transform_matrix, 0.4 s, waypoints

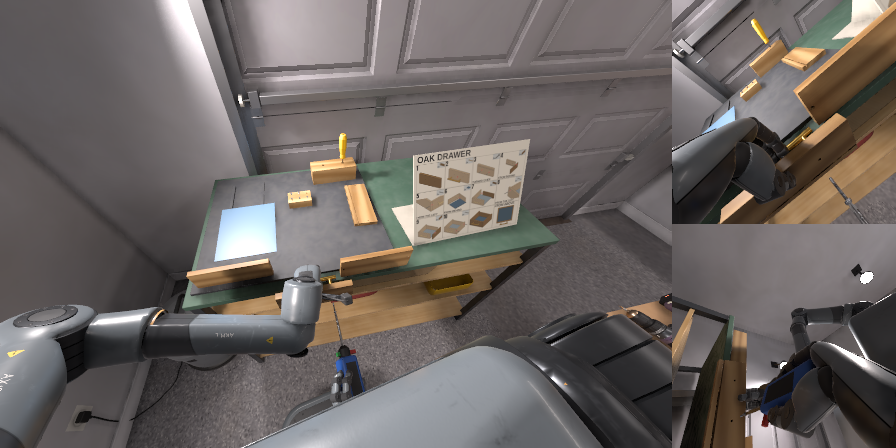R 187 -79 3, 99 -14 8, 7 82 57, 37, tips 17 20 123, 26 71 125, 6 76 124, -14 68 122. L 406 -62 30, -1 -1 -100, -98 20 1, 11, tips 17 -34 123, 25 -62 124, 6 -61 124, -14 -60 121. Base. Camera 124 -26 635, 62 -22 -75, -33 -94 0
right matrix: 0.144 0.075 0.987 0.187 0.558 0.818 -0.143 -0.079 -0.818 0.571 0.076 0.003; gripper: 0.037; thumb: 0.017 0.020 0.123; index: 0.026 0.071 0.125; middle: 0.006 0.076 0.124; ring: -0.014 0.068 0.122
left matrix: -0.202 -0.979 -0.014 0.406 -0.979 0.202 -0.007 -0.062 0.010 0.013 -1.000 0.030; gripper: 0.011; thumb: 0.017 -0.034 0.123; index: 0.025 -0.062 0.124; middle: 0.006 -0.061 0.124; ring: -0.014 -0.060 0.121
base: 0.000 0.000 0.000

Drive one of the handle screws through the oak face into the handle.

right matrix: 0.144 0.075 0.987 0.187 0.557 0.818 -0.143 -0.079 -0.818 0.571 0.076 0.004; gripper: 0.022; thumb: 0.022 0.063 0.106; index: 0.024 0.041 0.114; middle: 0.006 0.056 0.116; ring: -0.015 0.068 0.122
left matrix: -0.202 -0.979 -0.014 0.416 -0.979 0.202 -0.007 -0.063 0.010 0.012 -1.000 0.032; gripper: 0.000; thumb: 0.023 -0.075 0.100; index: 0.023 -0.036 0.111; middle: 0.006 -0.048 0.118; ring: -0.015 -0.055 0.119
